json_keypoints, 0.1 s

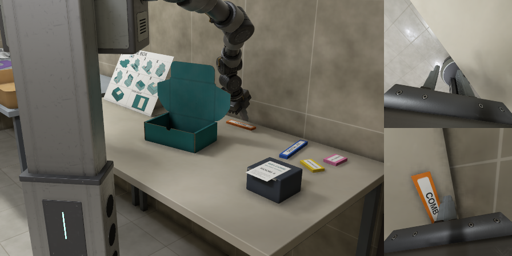R 646 -478 812, 38 -33 -86, 67 -54 51, 0. L 404 258 944, 0 0 -100, 0 -100 0, 40. Base. Camera -1024 -430 1353, 94 11 -34, 11 -99 0
{"right": {"points": [600.4, -438.2, 915.3, 639.6, -472.5, 806.8, 653.0, -483.3, 816.9]}, "left": {"points": [403.8, 257.7, 1063.7, 404.4, 227.7, 943.6, 404.2, 287.8, 943.7]}, "base": [0.0, 0.0, 0.000]}

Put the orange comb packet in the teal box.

{"right": {"points": [603.9, -440.2, 904.8, 643.7, -474.6, 796.5, 657.1, -485.5, 806.7]}, "left": {"points": [403.7, 257.9, 1063.6, 404.3, 227.9, 943.6, 404.1, 287.9, 943.6]}}
